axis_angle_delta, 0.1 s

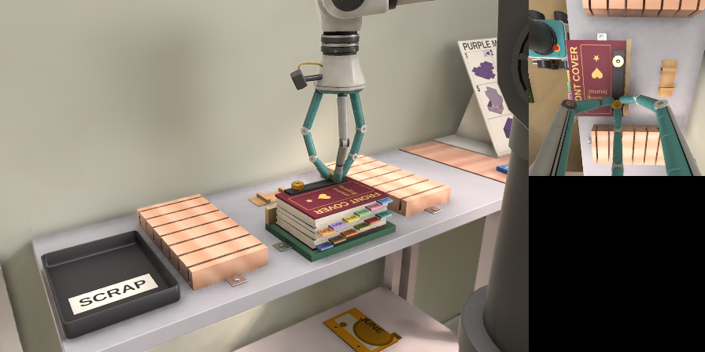R 492 -229 864, 0 0 -100, 88 -47 -1, 14, tips 0 -13 199, 13 5 199, -10 8 199. Base. Camera -93 255 1144, 81 -47 -35, -51 -86 -2

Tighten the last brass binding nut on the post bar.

position: -0.1 0.1 0.0; rotation: 0.00 0.01 -1.00 11.0; gripper: 0.0; thumb: 0.0 1.5 -0.5; index: -2.1 -0.6 -0.8; middle: 1.5 -1.5 -0.8
base: 0.0 0.0 0.0
